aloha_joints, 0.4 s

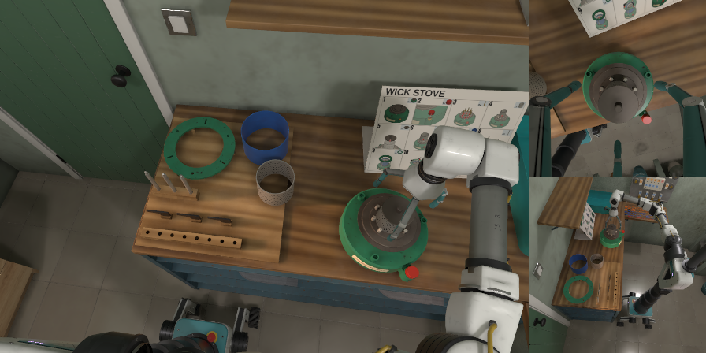R joints 74 82 -69 75 -94 95 -51, 462 -600 1072, 0 0 -100, -73 -68 0, 158, tips 0 -86 200, 74 43 200, -74 43 200. Torso joints 462. Base. Camera 109 -331 1893, 44 10 -89, 14 -99 -4
[1.298, 1.434, -1.201, 1.312, -1.638, 1.651, -0.882, 0.90, 0.000, -0.086, 0.200, 0.074, 0.043, 0.200, -0.074, 0.043, 0.200, 0.462, 0.000, 0.000, 0.000]

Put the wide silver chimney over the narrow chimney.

[1.361, 1.399, -1.169, 1.354, -1.655, 1.748, -0.819, 0.90, 0.000, -0.086, 0.200, 0.074, 0.043, 0.200, -0.075, 0.043, 0.200, 0.463, 0.000, 0.000, 0.000]
